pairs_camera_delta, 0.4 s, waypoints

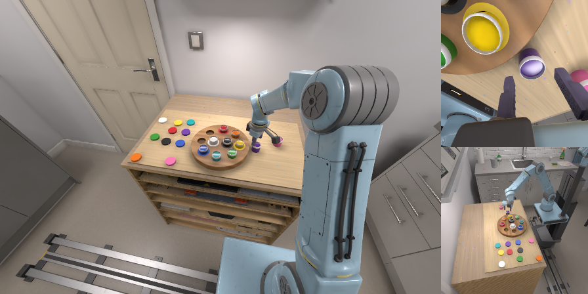R 150 -20 708, 0 68 73, 61 -58 54, 51. Base. Camera 582, 0 -69 -73

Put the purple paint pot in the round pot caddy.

position x=+6 y=+3 z=+3 rotation rx=+0.0 ry=-1.3 rz=-1.4
